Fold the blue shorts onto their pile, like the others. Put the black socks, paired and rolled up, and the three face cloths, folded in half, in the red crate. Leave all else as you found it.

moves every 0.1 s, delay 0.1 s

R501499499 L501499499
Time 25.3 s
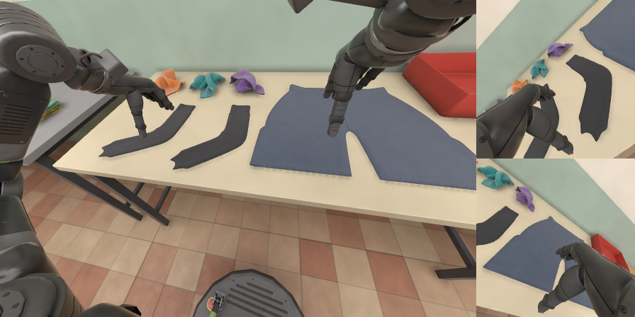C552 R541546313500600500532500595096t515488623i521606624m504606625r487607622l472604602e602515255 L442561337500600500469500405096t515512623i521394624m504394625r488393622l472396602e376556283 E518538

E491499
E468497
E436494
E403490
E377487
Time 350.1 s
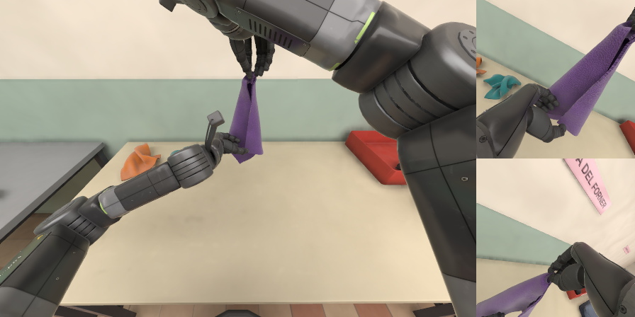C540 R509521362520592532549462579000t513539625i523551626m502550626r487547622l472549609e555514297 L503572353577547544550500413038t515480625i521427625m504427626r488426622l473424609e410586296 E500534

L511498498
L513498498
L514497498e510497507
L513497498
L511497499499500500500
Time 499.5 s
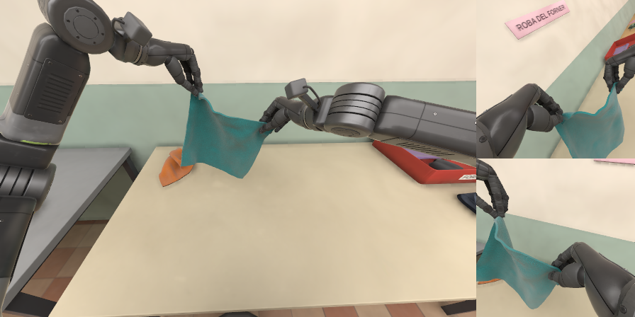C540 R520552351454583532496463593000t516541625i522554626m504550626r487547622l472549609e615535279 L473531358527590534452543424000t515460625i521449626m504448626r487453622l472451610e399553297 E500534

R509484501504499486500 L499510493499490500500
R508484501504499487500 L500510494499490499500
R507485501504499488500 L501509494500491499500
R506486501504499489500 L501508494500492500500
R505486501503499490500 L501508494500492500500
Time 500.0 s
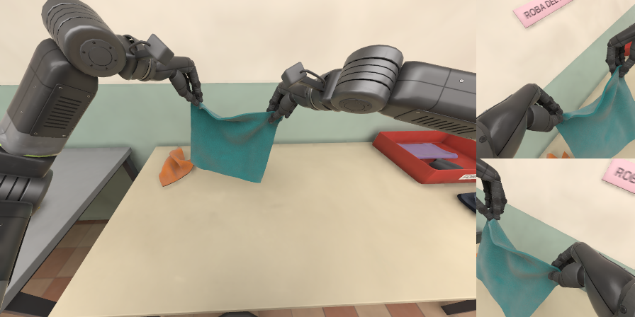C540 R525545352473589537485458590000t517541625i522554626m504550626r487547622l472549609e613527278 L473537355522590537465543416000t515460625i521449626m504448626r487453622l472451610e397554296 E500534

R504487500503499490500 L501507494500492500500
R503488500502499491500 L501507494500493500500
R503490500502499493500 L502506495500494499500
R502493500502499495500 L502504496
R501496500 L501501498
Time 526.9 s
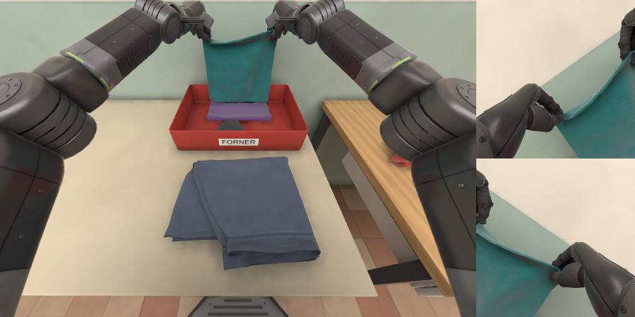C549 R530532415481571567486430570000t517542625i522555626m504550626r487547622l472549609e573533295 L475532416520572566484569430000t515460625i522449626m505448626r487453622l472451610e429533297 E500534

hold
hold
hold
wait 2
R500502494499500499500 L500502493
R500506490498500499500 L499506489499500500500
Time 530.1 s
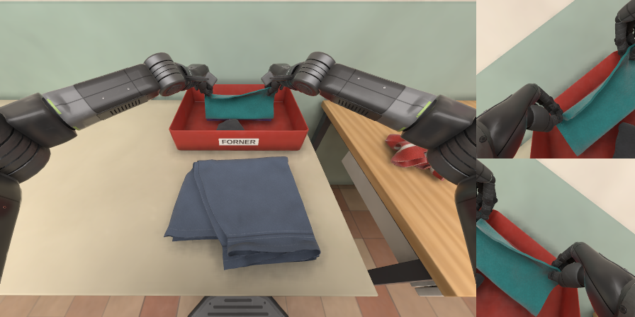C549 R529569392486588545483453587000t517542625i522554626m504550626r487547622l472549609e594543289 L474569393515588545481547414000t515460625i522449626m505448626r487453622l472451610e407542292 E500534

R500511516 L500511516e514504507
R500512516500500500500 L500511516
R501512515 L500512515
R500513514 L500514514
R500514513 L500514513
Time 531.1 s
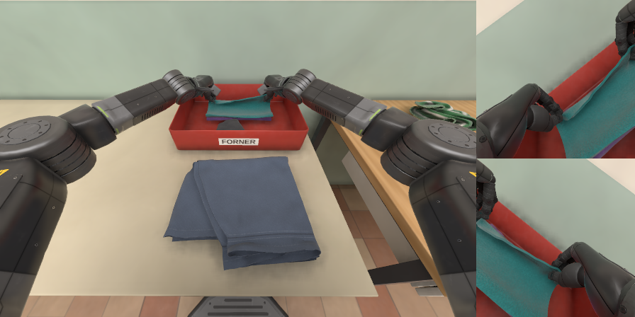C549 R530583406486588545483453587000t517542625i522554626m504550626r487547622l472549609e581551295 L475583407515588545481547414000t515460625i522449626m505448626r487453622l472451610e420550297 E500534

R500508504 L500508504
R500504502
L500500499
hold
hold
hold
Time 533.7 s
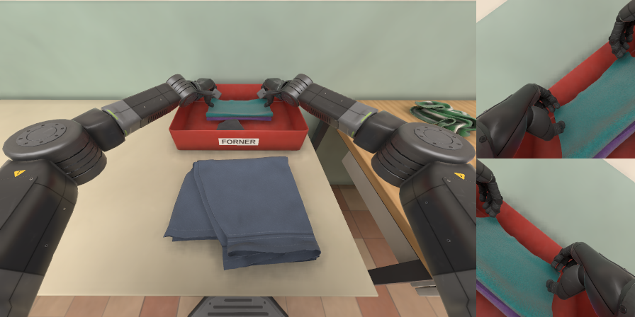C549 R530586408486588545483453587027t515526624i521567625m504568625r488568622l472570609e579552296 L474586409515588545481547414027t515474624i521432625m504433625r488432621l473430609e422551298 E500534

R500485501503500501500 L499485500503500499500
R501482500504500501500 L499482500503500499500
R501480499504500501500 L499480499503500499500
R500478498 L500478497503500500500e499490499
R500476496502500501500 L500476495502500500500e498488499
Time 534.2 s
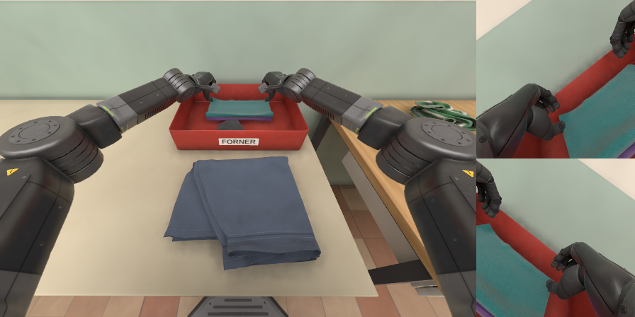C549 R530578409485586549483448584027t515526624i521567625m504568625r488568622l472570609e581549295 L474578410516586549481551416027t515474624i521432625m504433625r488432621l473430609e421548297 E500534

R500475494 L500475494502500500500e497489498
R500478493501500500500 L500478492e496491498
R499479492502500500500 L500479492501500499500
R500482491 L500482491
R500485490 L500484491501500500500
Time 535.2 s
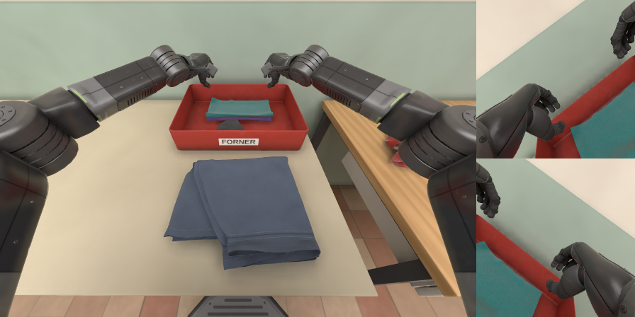C549 R530563404484584552484446583027t515526624i521567625m504568625r488568622l472570609e585543293 L474563405517584552482554418027t515474624i521432625m504433625r488432621l473430609e416542295 E500534

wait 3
L500499498
R500499499
hold
R500499499
hold
R500498497t500497500i500504500m500503500r500504500l500504500 L500498497t500503500i500497500m500496500r500496500l500496500
R502494489499500499500t500495500i500506500m500505500r500506500l500506500 L498493489499501500500t500506500i500495500m500494500r500494500l500494500
R504488479498500499500m500505500 L496487480498501501500
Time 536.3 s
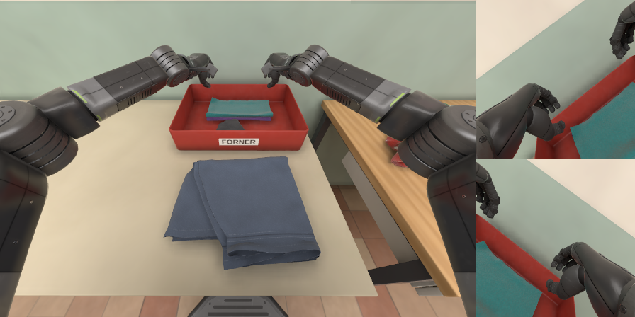C549 R530563404484584552484446583030t515524624i521569625m504569625r488570622l472572609e586543293 L474563404517584552481554418030t515475624i521431625m504431625r488430621l473428609e415541294 E500534

R505483471497499499500e519487490 L494483472497501501500
R506482466496499498500 L494484467496500502500
R507486463495499498500 L492486463495500502500e478486486
R508491460494498498500 L491490460494501502500e477485484
R510493456494497498500 L489493456493501502500
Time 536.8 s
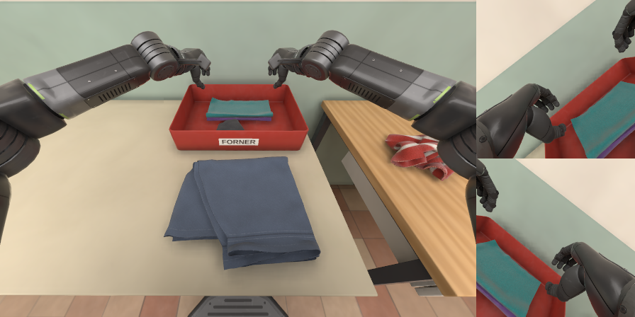C549 R534556386486588545481453586037t515521624i521573625m504573625r488574622l472576609e599537285 L470556387515588545479547415038t515480624i521427625m504427625r488426621l473424609e402535288 E500534

R511495453494496497500 L489495453493501502500
R512495450493496497500 L488495450493501503500
R513496449493495497500e526493476 L487495449493501503500
R514496448493495497500e526492474 L485496448492501503500e477494476
R515497448493495497500 L485497448492500502500e477493475
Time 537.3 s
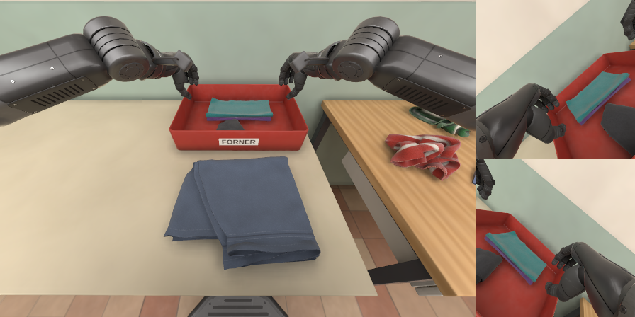C549 R539554363488592536473462588037t515521624i521573625m504573625r488574622l472576609e613534273 L464554364511593536476538410038t515480624i521427625m504427625r488426621l473424609e388531276 E500534

R514496449493495497500 L485497449493500502500e478495475
R515498450493496497500 L485498450493501503500
R514499452493496497500 L485498453493501503500
R514498456493496497500 L485498456493501502500
R513498459494496497500 L486498459494501502500e486499477
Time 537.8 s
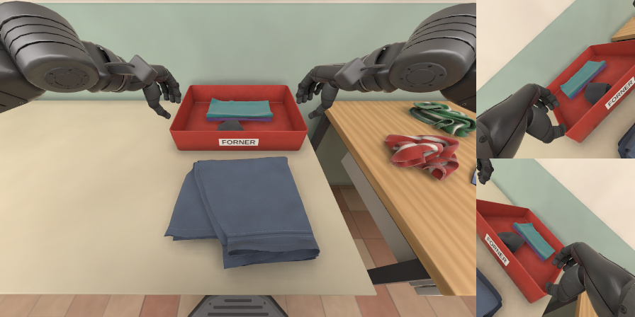C549 R547554336491597524464474590037t515521624i521573625m504573625r488574622l472576609e624534259 L455554337507597524474525407038t515480624i521427625m504427625r488426621l473424609e377531264 E500534

R513498462495496498500 L487499463494501502500e486500478
R511499467495497498500 L489499468495500501500e491501483
R510498473496498498500 L490498473496500501500e493500485
R505500484 L494499484e495501491
R502499494499499500500 L498499494
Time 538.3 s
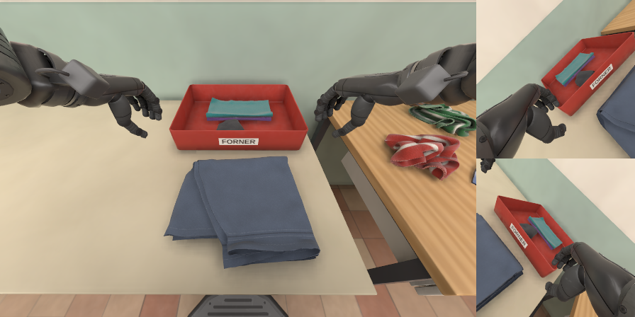C549 R552554321493598517460481590037t515521624i521573625m504573625r488574622l472576609e629536250 L449553322505598518473519405038t515480624i521427625m504427625r488426621l473424609e372531254 E500534

L500500499499500500500
hold
hold
hold
hold
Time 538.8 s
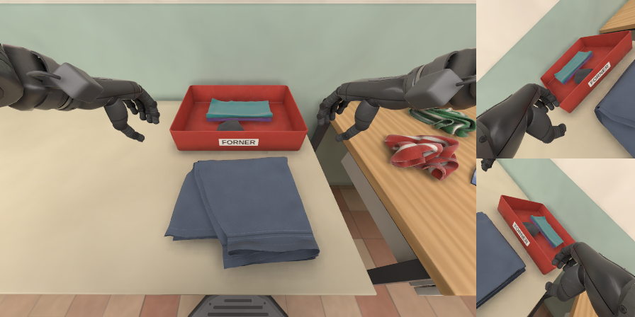C549 R552554320493598516459482590037t515521624i521573625m504573625r488574622l472576609e629536250 L449554322505598517473518405038t515480624i521427625m504427625r488426621l473424609e372532255 E500534

L500498499
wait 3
L499499499
B500503500
B500508500
B500512500
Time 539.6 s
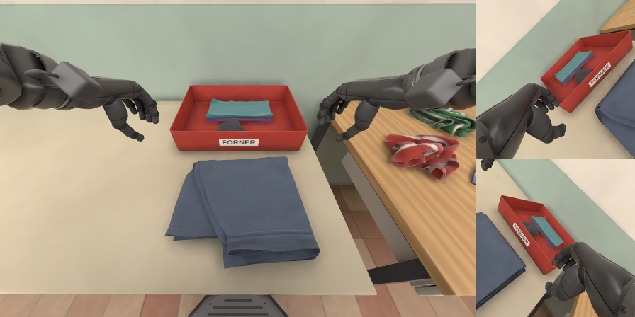C549 R552555320492598516459482590037t515521624i521573625m504573625r488574622l472576609e628536250 L449554322505598517473518405038t515480624i521427625m504427625r488426621l473424609e371532255 E500534

R497498499 B500515500
B499519500
B499522500
B500526500
B500530500
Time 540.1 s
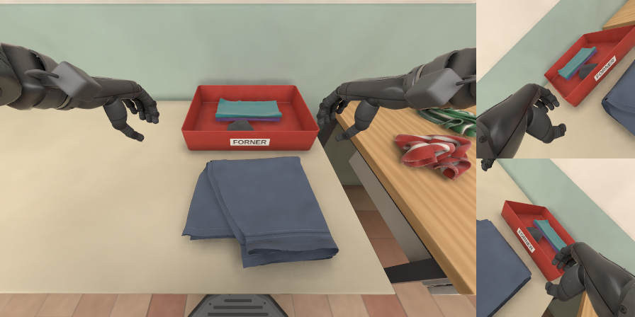C549 R552554320492598517459482590037t515521624i521573625m504573625r488574622l472576609e630536250 L449554322505598517473518405038t515480624i521427625m504427625r488426621l473424609e373532255 E500534

B499534500
B499537500
B499540500
B499542500
B499546499
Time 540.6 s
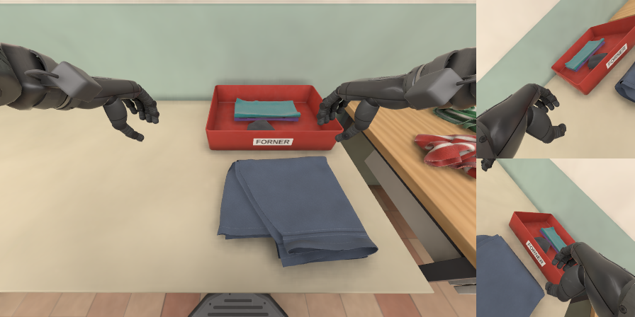C549 R552554320493598517459482590037t515521624i521573625m504573625r488574622l472576609e631536250 L449554322505598517473518405038t515480624i521427625m504427625r488426621l473424609e374532255 E500534

B499549499
B499552500
B499555500
B499557500
B499560500
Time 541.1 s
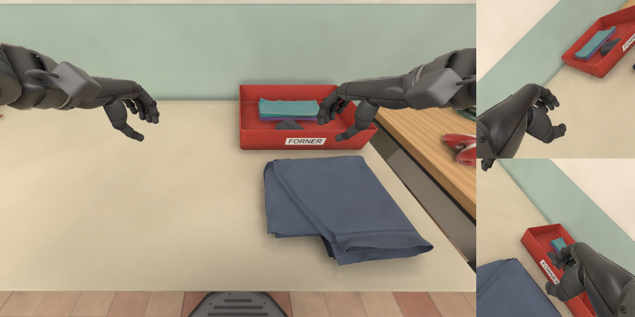C549 R552554320493598516459482590037t515521624i521573625m504573625r488574622l472576609e629536250 L449554322505598517473518405038t515480624i521427625m504427625r488426621l473424609e372532255 E500534

B499563500
B499565500
B498566500
B498567499
B499568499
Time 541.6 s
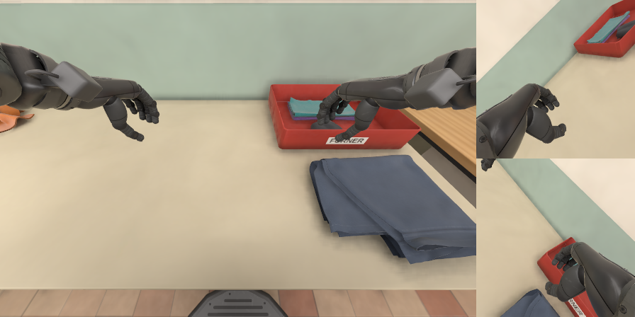C549 R552554320493598516459482590037t515521624i521573625m504573625r488574622l472576609e629536250 L449554322505598517473518405038t515480624i521427625m504427625r488426621l473424609e372532255 E500534

B499571500
B498572500
B498573500
B499573500
B499574500
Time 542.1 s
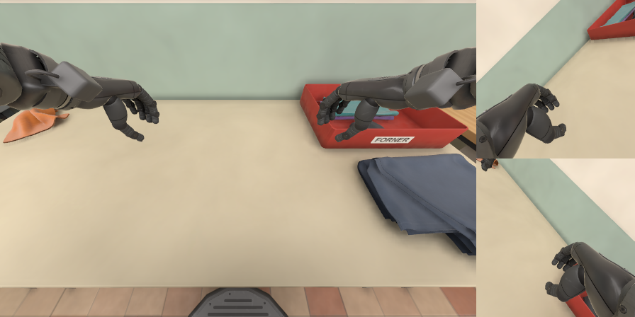C549 R552554320493598517459482590037t515521624i521573625m504573625r488574622l472576609e629536250 L449554322505598517473518405038t515480624i521427625m504427625r488426621l473424609e372532255 E500534

B498574500
B498575499
B499576499
B499575500
B498574500
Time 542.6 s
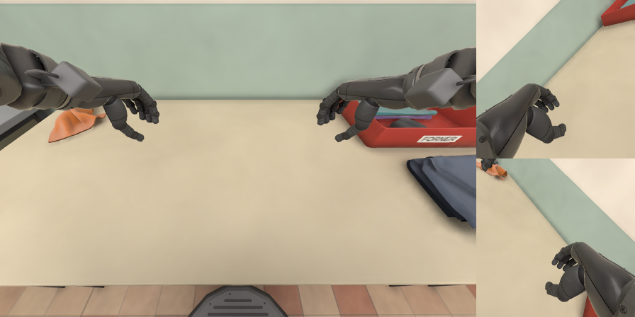C549 R552554320493598516459482590037t515521624i521573625m504573625r488574622l472576609e633536250 L449554322505598517473518405038t515480624i521427625m504427625r488426621l473424609e376532255 E500534

B498573500
B499573500
B499572500
B499570500
B498570500
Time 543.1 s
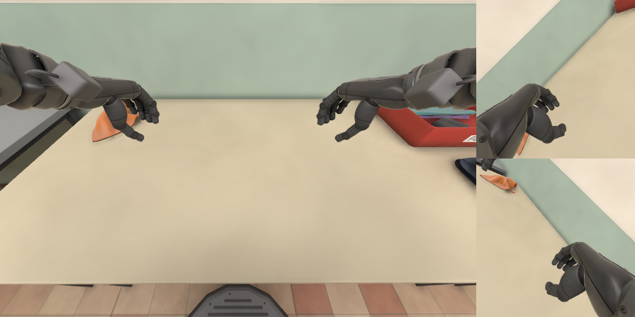C549 R552554320493598516459482590037t515521624i521573625m504573625r488574622l472576609e629536250 L449554322505598517473518405038t515480624i521427625m504427625r488426621l473424609e372532255 E500534

B498568499
B499565499
B499564500
B499562500
B499560500
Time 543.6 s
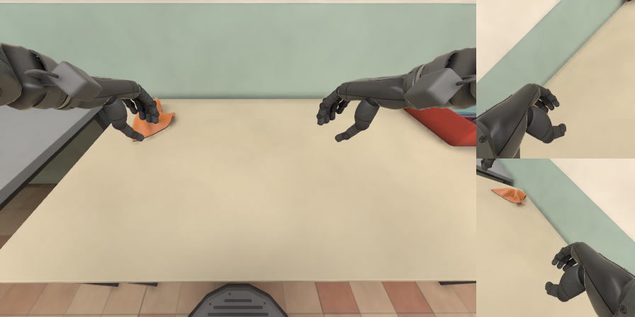C549 R552554320493598516459482590037t515521624i521573625m504573625r488574622l472576609e633536250 L449554322505598517473518405038t515480624i521427625m504427625r488426621l473424609e376532255 E500534

B499557500
B499554500
B499552500
B499549500
B499547499
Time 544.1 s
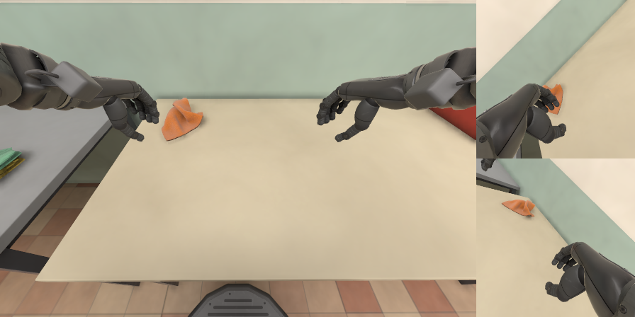C549 R552554320493598516459482590037t515521624i521573625m504573625r488574622l472576609e632536250 L449554322505598517473518405038t515480624i521427625m504427625r488426621l473424609e375532255 E500534

L500499499 B499542499
B499540500
B499536500
B499533500
B499530500
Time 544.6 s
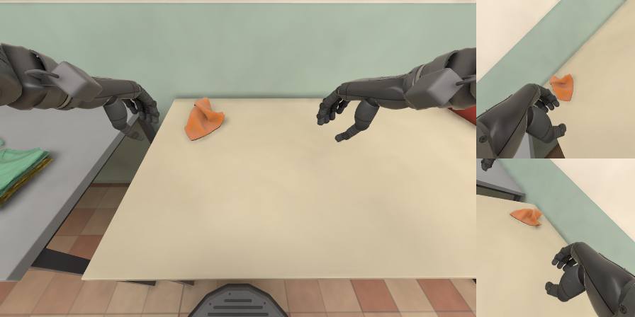C549 R552554320493598516459482590037t515521624i521573625m504573625r488574622l472576609e631536250 L449554322505598517473518405038t515480624i521427625m504427625r488426621l473424609e374532255 E500534

B500526500
B500523500
B500519500
B499515500
B499511500
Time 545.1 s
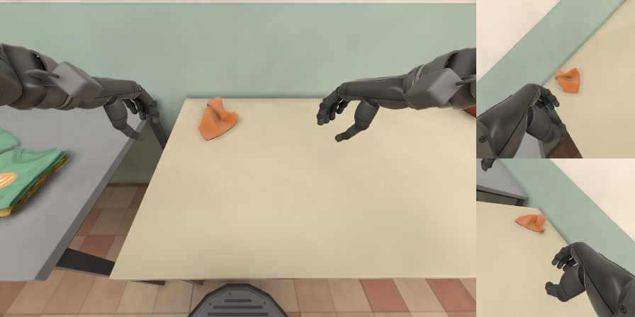C549 R552554320493598516459482590037t515521624i521573625m504573625r488574622l472576609e630536250 L449554322505598517473518405038t515480624i521427625m504427625r488426621l473424609e373532255 E500534

B500507500
hold
hold
hold
hold
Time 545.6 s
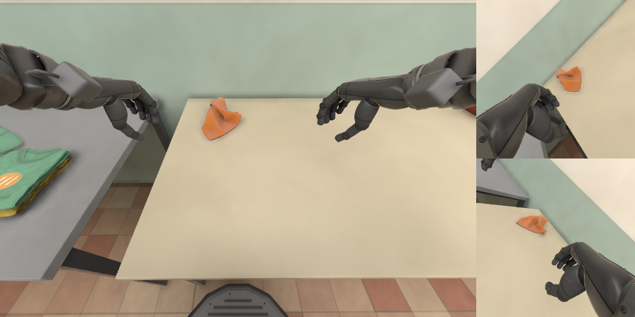C549 R552554320493598516459482590037t515521624i521573625m504573625r488574622l472576609e629536250 L449554322505598517473518405038t515480624i521427625m504427625r488426621l473424609e372532255 E500534

hold
hold
hold
L505503510499500500500
L511508521498500501500
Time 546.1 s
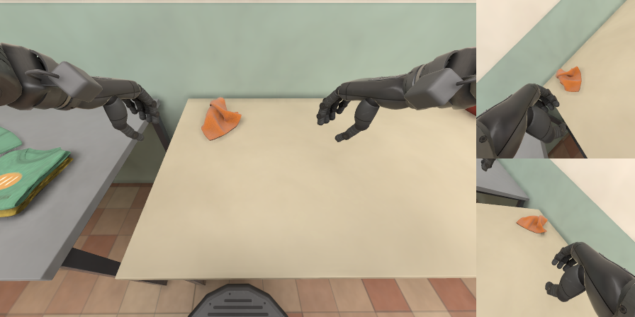C549 R552554320493598517459482590037t515521624i521573625m504573625r488574622l472576609e629536250 L450555325505599516473517405038t515480624i521427625m504427625r488426621l473424609e373532256 E500534

L516514530497500501500
L518517535497500501500
L520521538497499501500
L522524540497499501500e526499533
L523528540496500501500
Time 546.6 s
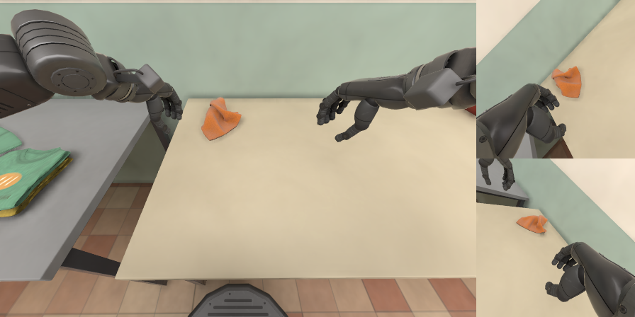C549 R552554320493598516459482590037t515521624i521573625m504573625r488574622l472576609e629536250 L459564341503599510473510404038t515480624i521427625m504427625r488426621l473424609e384531272 E500534

L523530540496500501500
L522531538497500501500
L522531536497500501500
L519531531498500501500
L517530526498500501500e528511520
